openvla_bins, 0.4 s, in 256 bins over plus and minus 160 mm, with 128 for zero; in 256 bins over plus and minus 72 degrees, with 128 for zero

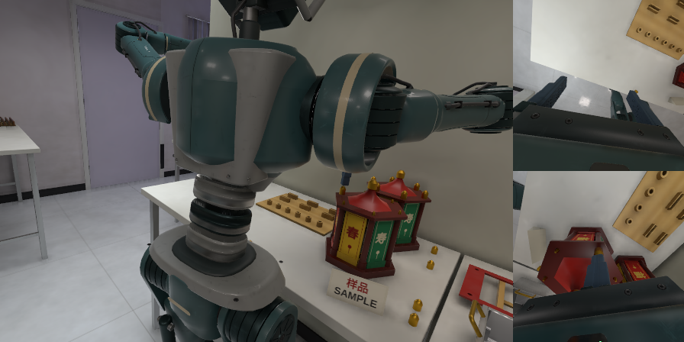R 277 32 838, -9 96 28, -1 -28 96, 0. L -141 -219 1028, -8 96 28, 81 22 -54, 110. Base. Camera 463, 9 -96 -27

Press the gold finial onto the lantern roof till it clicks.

127 142 131 128 128 128 0 128 128 128 128 128 128 255 128 128 128
